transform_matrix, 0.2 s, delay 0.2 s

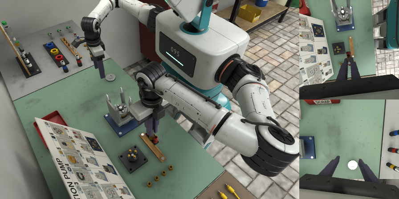R 336 -359 105, 4 0 -100, -10 -99 0, 77. L 357 146 203, 0 0 -100, -100 -4 0, 11. Base. Camera 574 458 815, -36 -54 -76, -82 57 -1
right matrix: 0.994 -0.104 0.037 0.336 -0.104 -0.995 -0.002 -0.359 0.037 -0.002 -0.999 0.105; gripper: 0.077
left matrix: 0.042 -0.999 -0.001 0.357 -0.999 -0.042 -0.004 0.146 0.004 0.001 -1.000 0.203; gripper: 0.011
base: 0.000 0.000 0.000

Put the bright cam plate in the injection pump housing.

right matrix: 0.992 -0.130 0.004 0.279 -0.130 -0.992 0.003 -0.384 0.003 -0.004 -1.000 0.052
left matrix: 0.042 -0.999 0.000 0.357 -0.999 -0.042 -0.002 0.146 0.002 0.000 -1.000 0.204; gripper: 0.000
